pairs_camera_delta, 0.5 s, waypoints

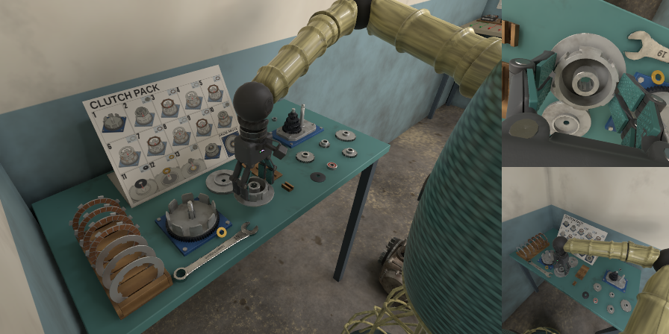R 7 45 798, 1 80 60, -72 42 -55, 78. Base. Camera 597, -1 -80 -60

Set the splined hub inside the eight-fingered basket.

position x=-74 y=-10 z=-46 rotation rx=+0.5 ry=+34.5 rz=+25.5 grip=-10 | base forward=+0 left=+0 turn_left=+0.0
